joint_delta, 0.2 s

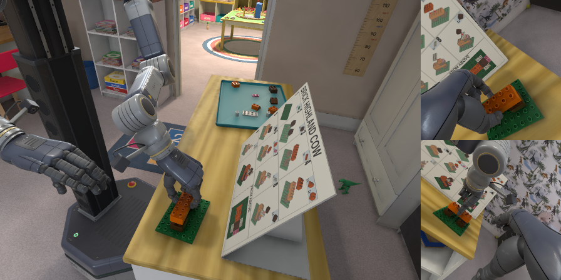R joints 107 87 -147 125 -76 -22 130, 345 -277 927, 43 8 -90, 85 30 44, 96, tips 15 -12 123, 21 106 124, 4 106 125, -13 107 122, -28 104 102. L joints -35 43 -31 54 -14 -79 71, 506 -147 840, 0 0 -100, -99 -17 0, 14, tips 17 -28 124, 16 -68 125, 7 -45 63, -10 -43 56, -22 -42 51. Torso joints 630. Base. Camera 717 -455 1311, -35 71 -61, 88 48 6

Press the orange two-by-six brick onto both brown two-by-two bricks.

R500499500500500500500500i500500500r500500500 L502498498503499502499486t501477492i502523493m500500500r500500500l500500500 B500500500
